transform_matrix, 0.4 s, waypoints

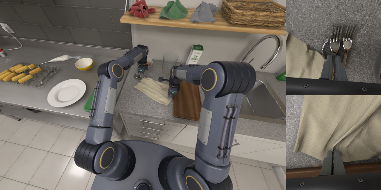R 519 -89 22, 0 0 -100, 100 0 0, 2. L 668 146 35, 0 0 -100, 100 0 0, 5. Base. Head 11 54. Camera 46 15 635, 58 12 -81, 20 -98 0
right matrix: -0.002 1.000 -0.004 0.519 1.000 0.002 0.001 -0.089 0.001 -0.004 -1.000 0.022; gripper: 0.002
left matrix: -0.004 1.000 -0.003 0.668 1.000 0.004 0.000 0.146 0.000 -0.003 -1.000 0.035; gripper: 0.005
base: 0.000 0.000 0.000
head: 0.199 0.937

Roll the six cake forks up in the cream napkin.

right matrix: -0.007 1.000 -0.004 0.519 1.000 0.007 0.001 -0.090 0.001 -0.004 -1.000 0.022; gripper: 0.000
left matrix: -0.005 1.000 -0.002 0.667 1.000 0.005 0.000 0.146 0.000 -0.002 -1.000 0.024; gripper: 0.002
base: 0.000 -0.001 0.001
